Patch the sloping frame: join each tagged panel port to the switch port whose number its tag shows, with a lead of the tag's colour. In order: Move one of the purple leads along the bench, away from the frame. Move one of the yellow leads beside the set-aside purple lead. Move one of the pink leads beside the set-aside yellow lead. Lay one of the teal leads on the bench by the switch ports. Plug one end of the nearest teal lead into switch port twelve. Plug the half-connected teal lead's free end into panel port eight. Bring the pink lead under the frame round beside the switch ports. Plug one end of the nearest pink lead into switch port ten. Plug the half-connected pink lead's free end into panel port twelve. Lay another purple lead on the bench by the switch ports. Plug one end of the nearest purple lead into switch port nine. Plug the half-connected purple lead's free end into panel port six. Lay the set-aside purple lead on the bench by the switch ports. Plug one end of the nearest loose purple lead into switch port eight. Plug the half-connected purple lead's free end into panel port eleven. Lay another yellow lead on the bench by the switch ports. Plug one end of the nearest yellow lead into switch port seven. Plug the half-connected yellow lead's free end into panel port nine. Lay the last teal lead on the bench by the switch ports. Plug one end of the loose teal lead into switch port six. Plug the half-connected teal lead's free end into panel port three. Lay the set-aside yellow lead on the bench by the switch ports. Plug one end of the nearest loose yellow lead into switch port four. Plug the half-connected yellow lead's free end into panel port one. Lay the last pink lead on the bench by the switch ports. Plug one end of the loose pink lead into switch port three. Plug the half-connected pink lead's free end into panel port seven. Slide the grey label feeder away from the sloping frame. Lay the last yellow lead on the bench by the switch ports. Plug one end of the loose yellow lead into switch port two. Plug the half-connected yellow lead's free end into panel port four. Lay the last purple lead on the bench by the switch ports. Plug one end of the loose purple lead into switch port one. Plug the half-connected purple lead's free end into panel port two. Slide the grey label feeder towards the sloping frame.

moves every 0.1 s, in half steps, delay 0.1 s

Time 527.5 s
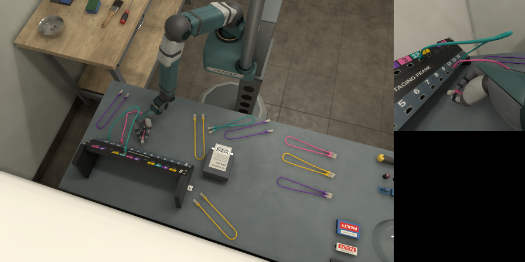C568 R423802364494550413400501507002t515534624i516558626m506544564e475695430

R555438481497490499500t501512497i502488496
R535418481500492500500t501510497i502489496
R516406483504494500500t500507498i501492497
R502398486507496501500
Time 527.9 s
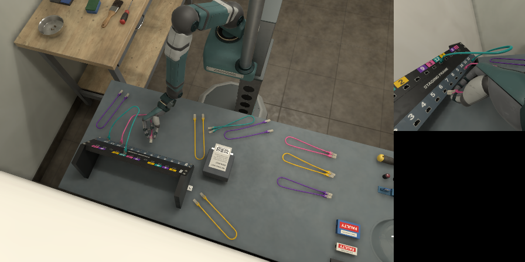C568 R434789361500547412400502501002t515535624i516558626m506545563e484684431

R498396486509496500500
R489396485508498498500
R478402486508500498500
R452424487509504496500
